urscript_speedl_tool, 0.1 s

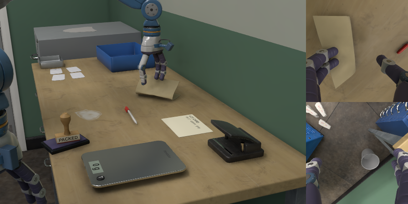R -241 369 517, 0 100 0, 45 0 90, 126, tips 0 -75 146, 12 74 147, -12 74 147. L -14 381 1341, -3 100 -4, -59 -5 -80, 70, tips 0 45 146, 12 -42 148, -12 -42 148. Camera 460, -1 33 94, 100 3 0

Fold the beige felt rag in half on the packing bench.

speedl(in_tool([0.000, 0.000, 0.000, 0.00, 0.00, 0.00]), a=5) # right
rq_move(0) # right
set_thumb([0.000, 0.000, 0.000]) # right
set_index([0.000, 0.000, 0.000]) # right
set_middle([0.000, 0.000, 0.000]) # right
speedl(in_tool([0.000, 0.000, 0.000, -0.03, -0.05, 0.67]), a=5) # left
rq_move(70) # left
set_thumb([0.000, 0.000, 0.000]) # left
set_index([0.000, 0.000, 0.000]) # left
set_middle([0.000, 0.000, 0.000]) # left
